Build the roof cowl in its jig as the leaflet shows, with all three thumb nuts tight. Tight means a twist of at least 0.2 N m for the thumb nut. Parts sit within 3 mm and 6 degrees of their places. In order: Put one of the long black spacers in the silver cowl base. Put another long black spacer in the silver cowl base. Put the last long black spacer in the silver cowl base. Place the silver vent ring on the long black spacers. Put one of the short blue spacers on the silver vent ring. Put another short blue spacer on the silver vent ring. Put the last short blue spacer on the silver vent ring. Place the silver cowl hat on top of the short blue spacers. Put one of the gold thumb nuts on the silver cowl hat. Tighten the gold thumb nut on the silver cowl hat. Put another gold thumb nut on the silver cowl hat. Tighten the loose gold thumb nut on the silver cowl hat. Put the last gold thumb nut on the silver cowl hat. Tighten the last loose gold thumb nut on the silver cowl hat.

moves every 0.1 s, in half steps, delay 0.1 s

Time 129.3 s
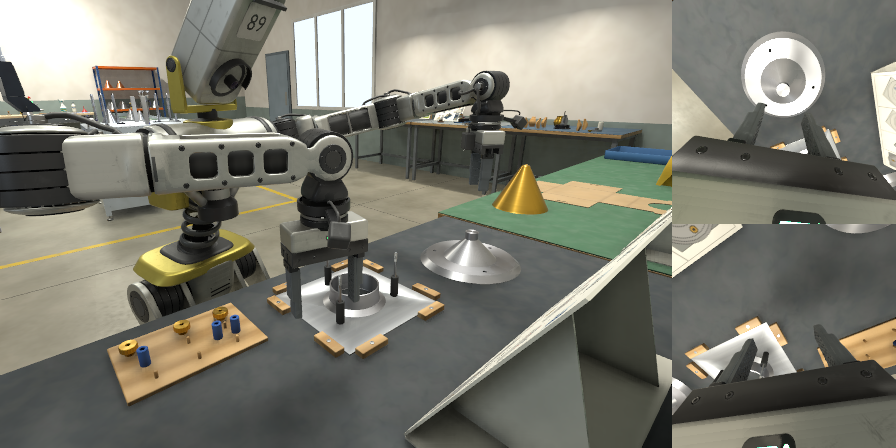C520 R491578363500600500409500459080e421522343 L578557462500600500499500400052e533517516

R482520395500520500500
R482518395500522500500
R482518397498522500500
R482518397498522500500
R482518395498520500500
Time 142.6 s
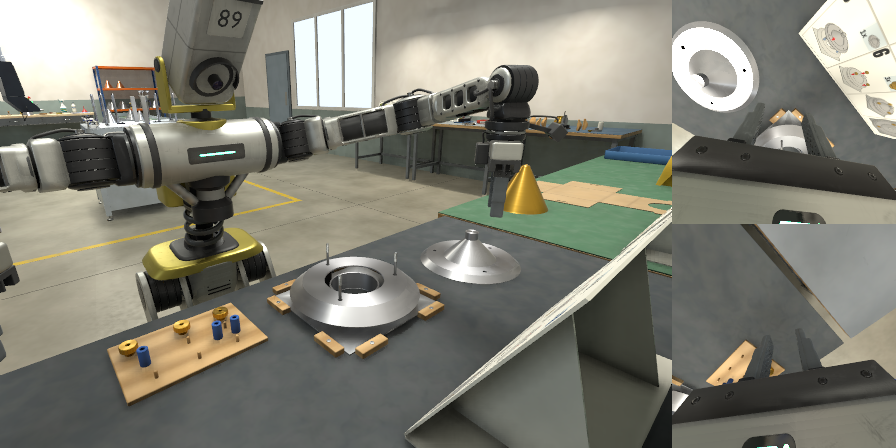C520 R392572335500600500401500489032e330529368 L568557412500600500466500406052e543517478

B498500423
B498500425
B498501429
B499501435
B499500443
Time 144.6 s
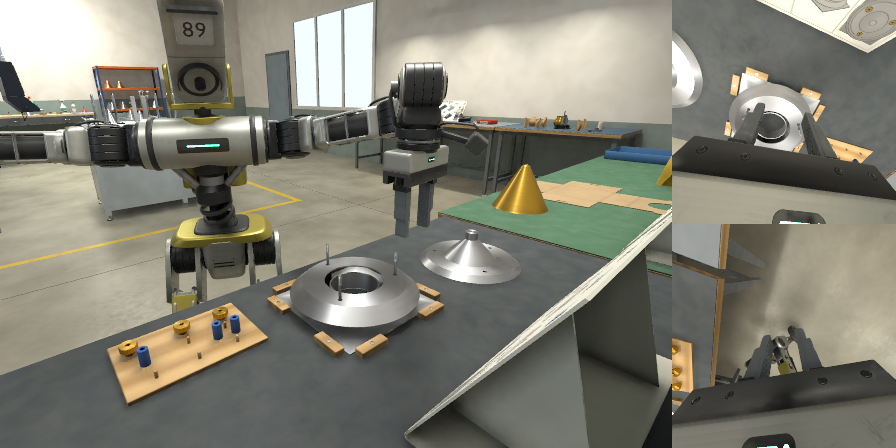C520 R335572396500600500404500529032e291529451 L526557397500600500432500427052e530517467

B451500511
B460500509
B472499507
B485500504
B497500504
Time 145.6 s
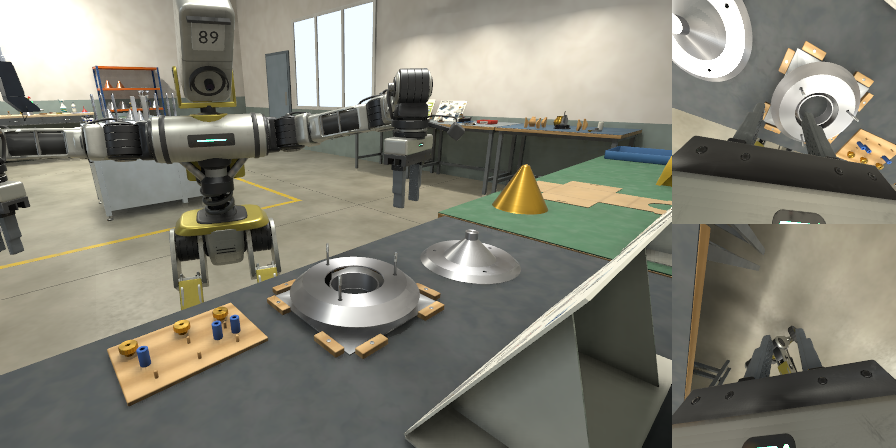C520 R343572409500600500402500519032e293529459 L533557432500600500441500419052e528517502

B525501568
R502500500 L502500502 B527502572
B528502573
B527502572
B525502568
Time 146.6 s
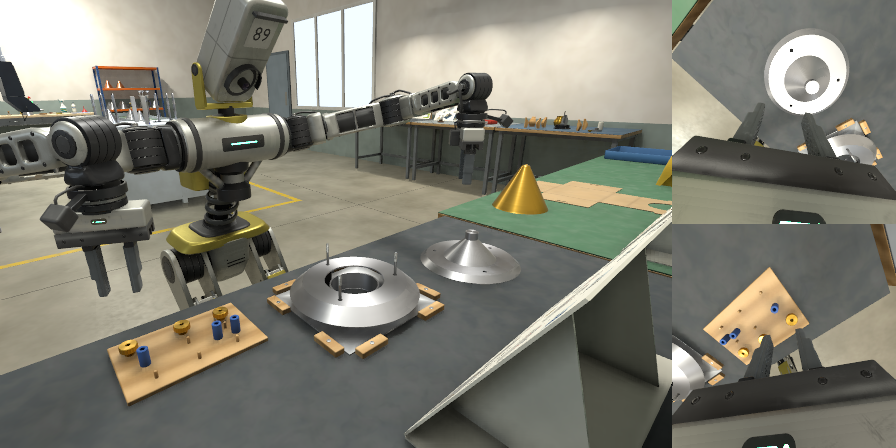C520 R418572372499600500404499472032e350529393 L576557479500600500484500401052e540517540

R496500500
L498500498
hold
hold
R499514492
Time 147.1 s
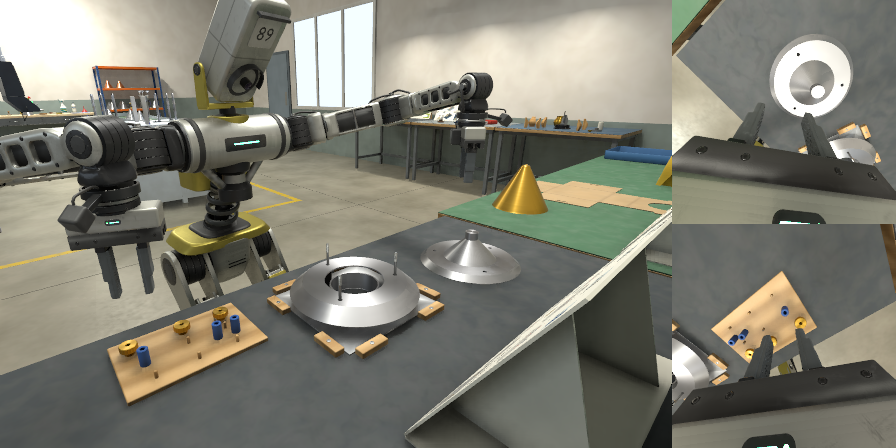C520 R421572371500600500405500470032e353529391 L577557481500600500486500401052e540517541

R498534486500502500500
R497564488
R498586496
R500578500
R500554500
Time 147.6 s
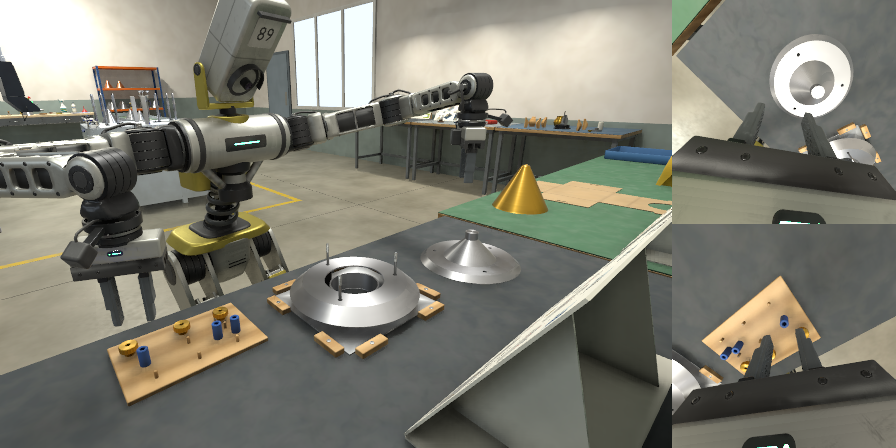C520 R421585369500600500404500471032e352531391 L577557481500600500486500401052e540517541

R500526500
R500508500
hold
hold
R500512500
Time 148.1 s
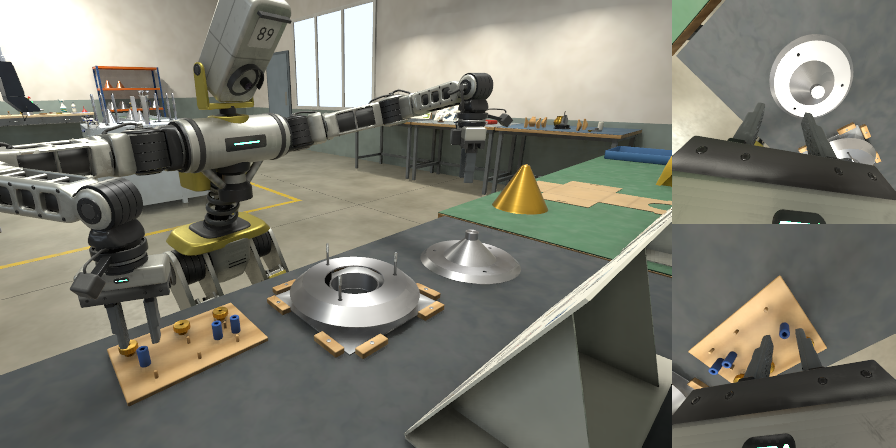C520 R421592369500600500404500471032e352532391 L577557481500600500486500401052e540517541

R500526500
R500532500
R500528500
R498516500
hold
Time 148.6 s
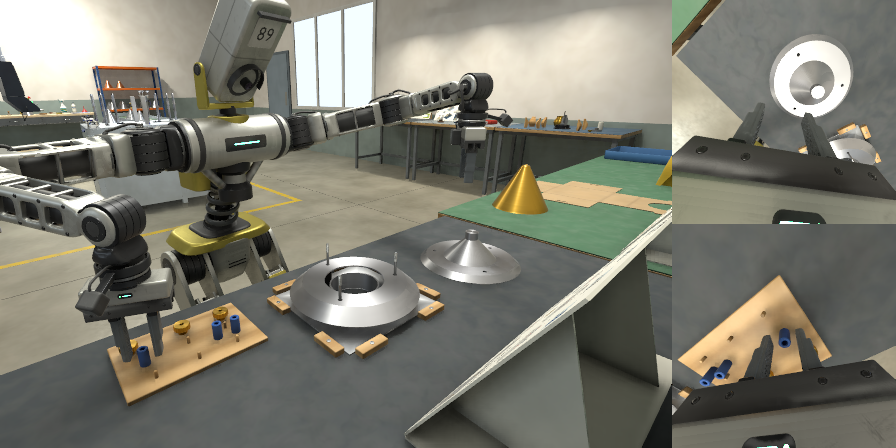C520 R421599369500600500404500471032e353533391 L577557481500600500486500401052e540517541

R500500500
R502500500500500500468
hold
hold
hold
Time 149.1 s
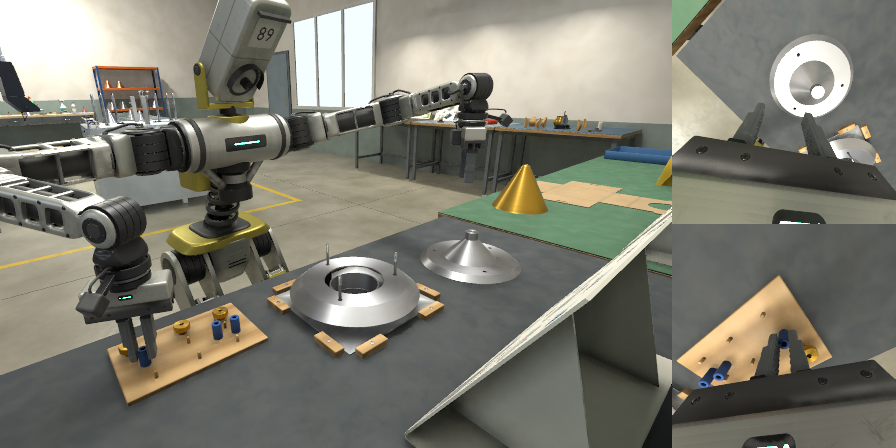C520 R421599369500600500404500471014e353533391 L577557481500600500486500401052e540517541

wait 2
R500476500
R502450502
R519430510
R542424521
R568442534e555476474
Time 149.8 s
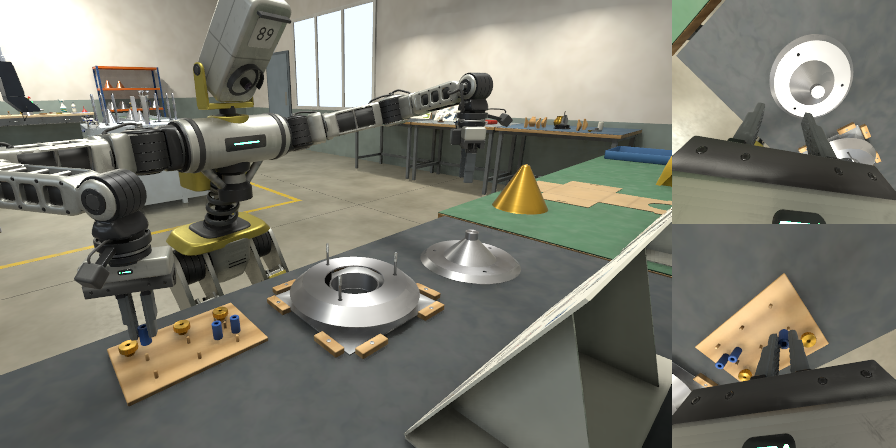C520 R423587371500600500404500471014e353532391 L577557481500600500486500401052e540517541

R587466545e576478467
R597480550e588482468
R597484552e590482474
R597482550
R597482548
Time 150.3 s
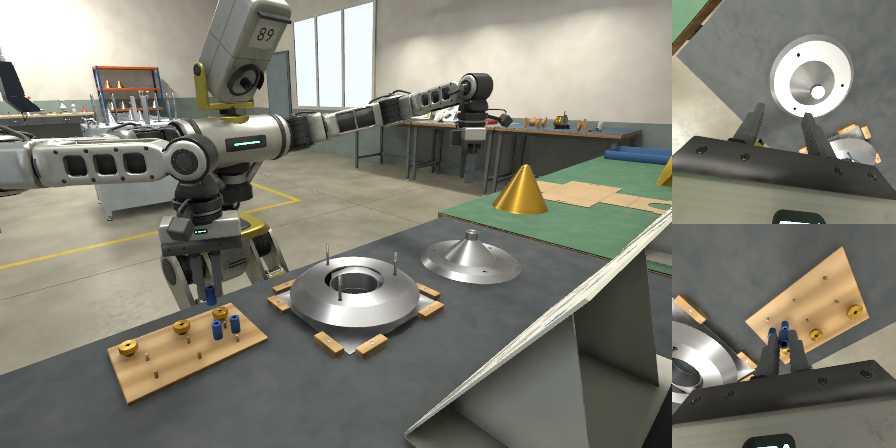C520 R448579383499600500404499471014e373527383 L577557481500600500486500401052e540518541

R597484550
R597484550
R597482550
R597482550
R597482550
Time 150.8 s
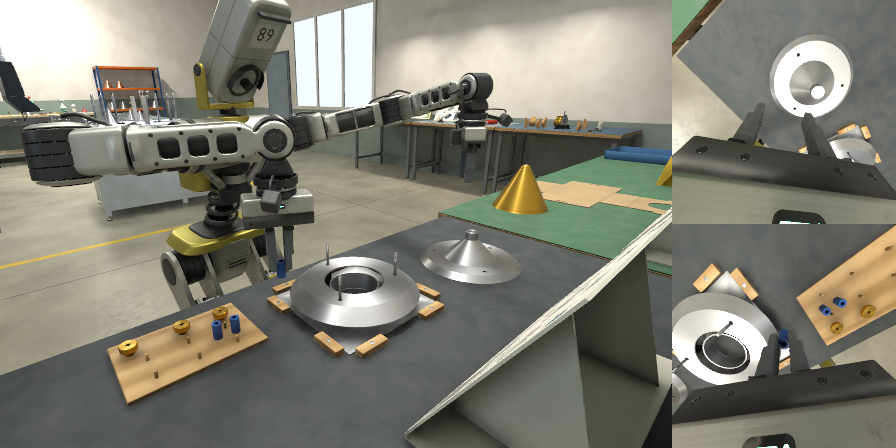C520 R474574396499600500404499471014e401523382 L577557481500600500486500401052e540518541

R597484548e597484534
R597486548e594486541
R597486550e591492549
R597486550e592494559
R597488550e590494569
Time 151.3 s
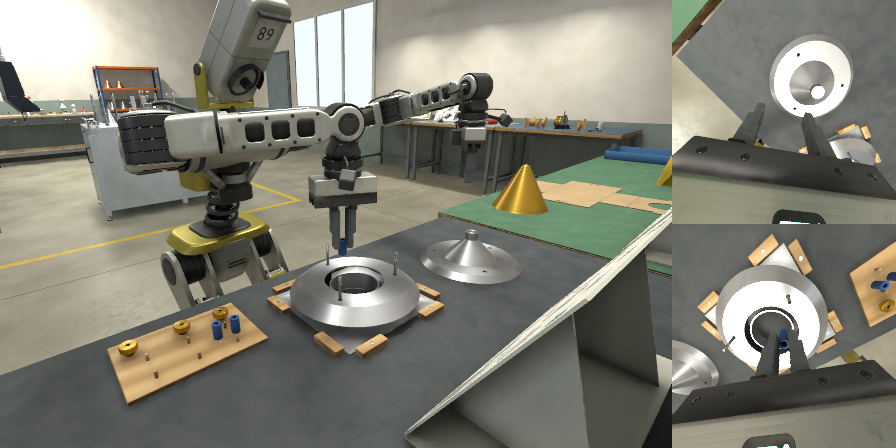C520 R501570409499600500404499471014e428520392 L577557481500600500486500401052e540517541

R597490548
R593492545
R572504535
R546514522
R521512509
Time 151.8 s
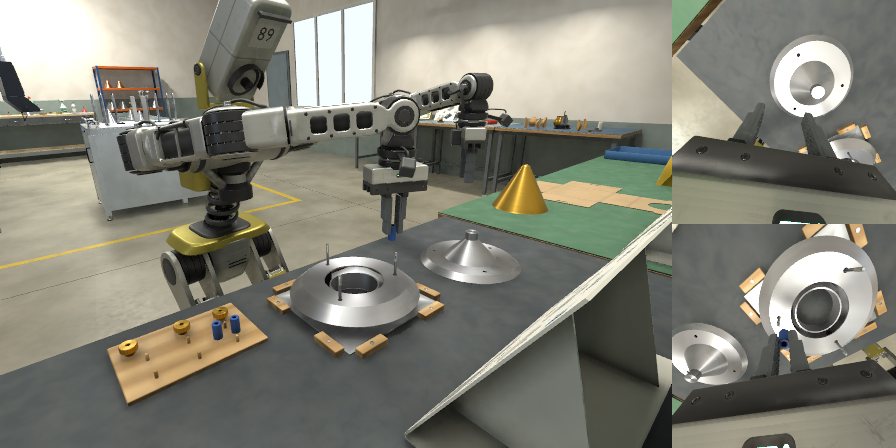C520 R524569421499600500404499471014e452520413 L577557482500600500486500401052e540517541

hold
hold
hold
R500516498
R500530498
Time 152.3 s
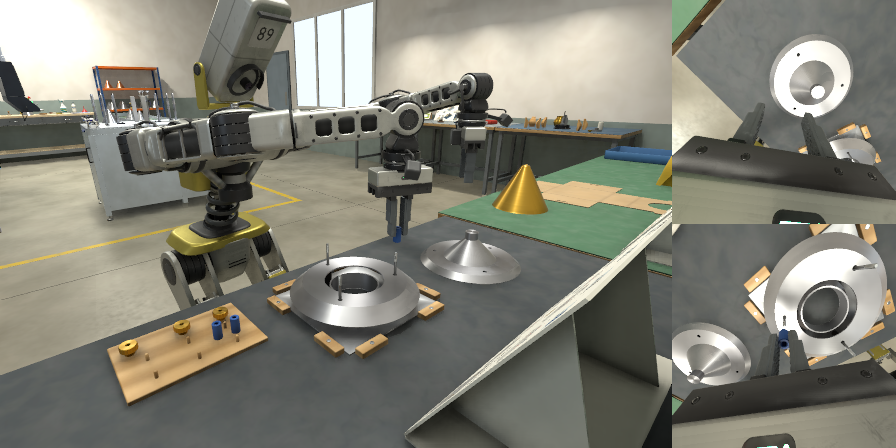C520 R525570421500600500404500471014e454521416 L577557481500600500486500401052e540517541

R498530498
R498522498
R500522500
R500528500
R500542500
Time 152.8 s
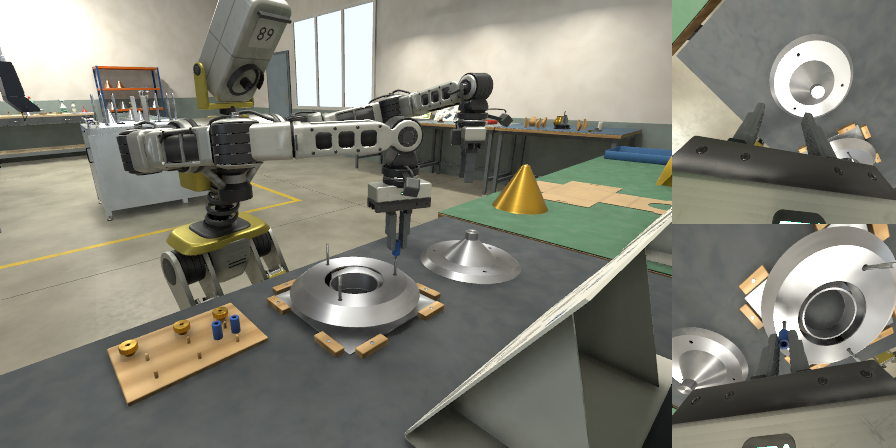C520 R525578421500600500404500471014e453524415 L577557481500600500486500401052e540517541

R500552498
R500546500
R500530500
hold
hold
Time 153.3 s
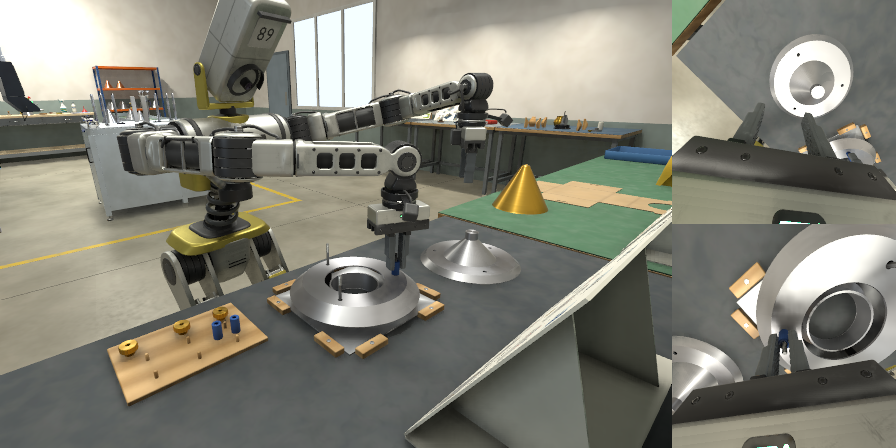C520 R525588421500600500404500470014e454530415 L577557481500600500486500401052e540517541

R500500500
hold
R500500500500500500518
hold
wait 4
R500476500
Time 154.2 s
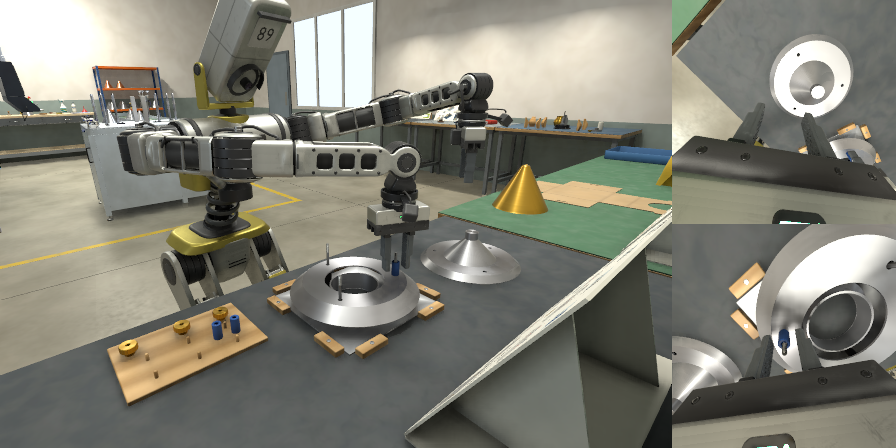C520 R525588421500600500404500471032e454530414 L577557481500600500486500401052e540517541

R496452498
R477434489500506500500
R454434480500514500500
R427462467500524500500
R406498461500530500500
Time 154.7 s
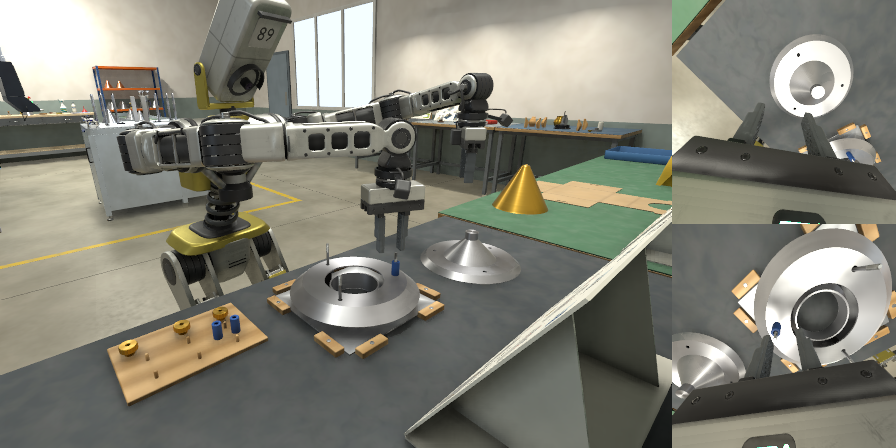C520 R520576419500600500403500475032e449523409 L577557481500600500486500401052e540517541

R397518455502530500500
R397520455502530500500
R397522455502532502500
R399522456500532502500
R399522456500532502500e400502460
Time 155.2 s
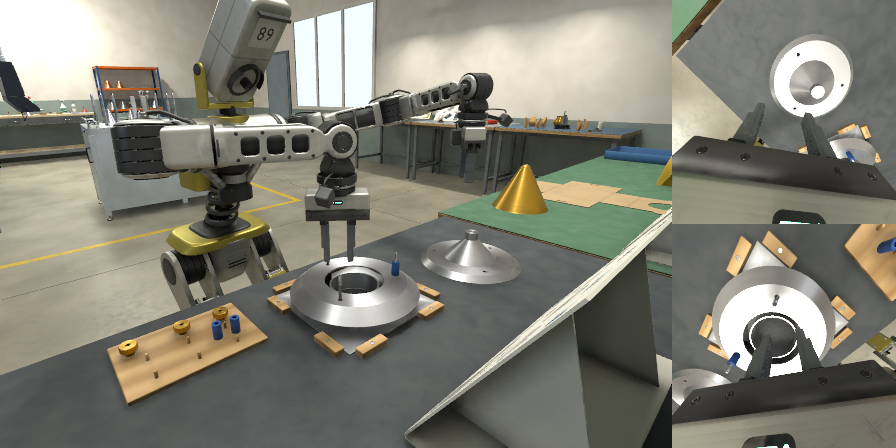C520 R493578408501600500400501503032e424523389 L577557481500600500486500401052e540517541

R397522455502532502500e395504467
R397522455502532502500e394510475
R399522456500530502500e393514483
R400526458500530500500e398512494
R408530461500528500500
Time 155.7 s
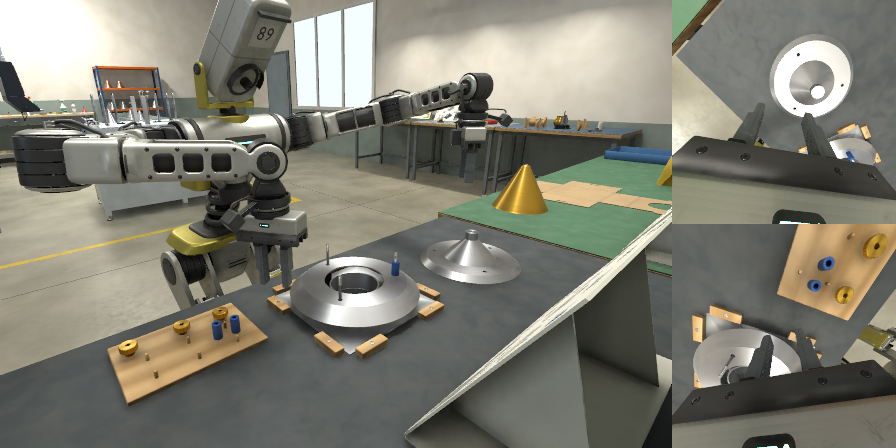C520 R466584396500600500405500532032e395525381 L577557481500600500486500401052e540517541

R435536472500520502500
R465538486500510502500
R487526494500504502500
hold
hold
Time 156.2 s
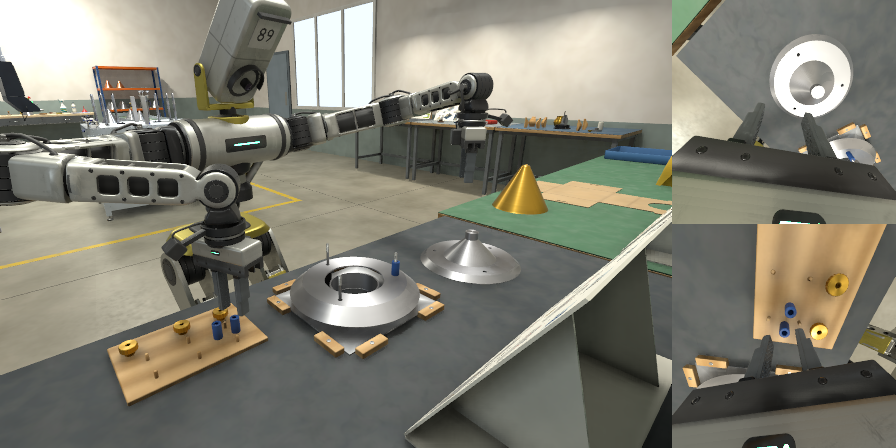C520 R451592390500600500412500547032e380529382 L577557481500600500486500401052e540518541

hold
R500512500
R498526498
R498532498
R500528500
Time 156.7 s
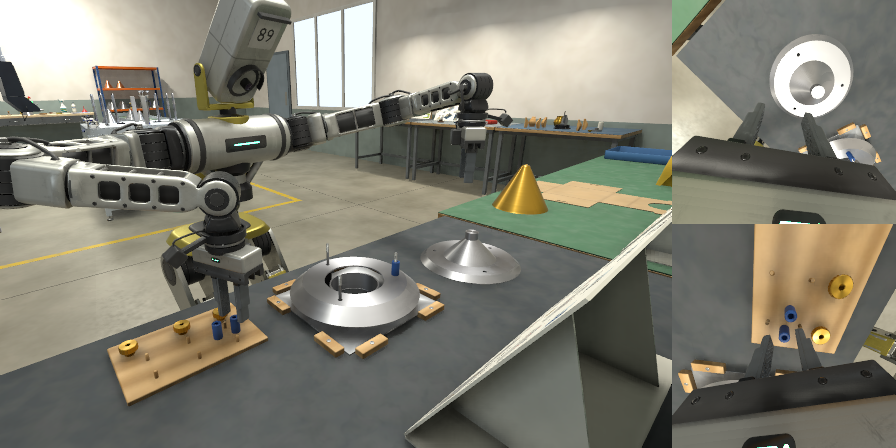C520 R450596390500600500412500547032e380530381 L577557481500600500486500401052e540518541

R500518502
hold
R500500500
R500498500500500500468
hold
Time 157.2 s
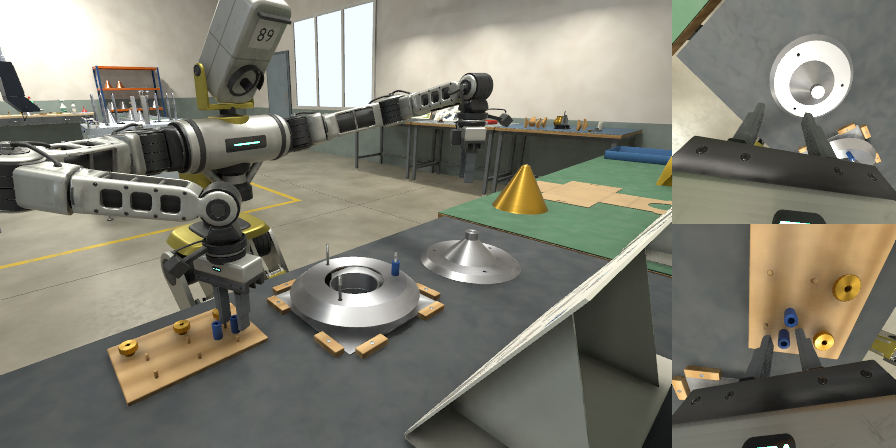C520 R450599390500600500412500547032e380531381 L577557481500600500486500401052e540518541

R500500500
hold
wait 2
R500480500
R502458502
R511434511
